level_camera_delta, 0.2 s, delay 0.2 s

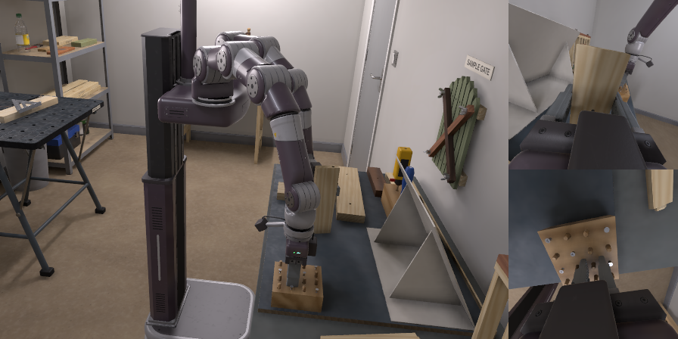R 132 661 855, 0 100 1, -9 1 -100, 21. L 244 575 1166, 17 0 -99, -99 0 -17, 70. Base. Camera 1572, 2 41 91, 100 -6 0

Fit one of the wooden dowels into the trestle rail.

R500500500500500500485 L499504500500500500490 B500500500
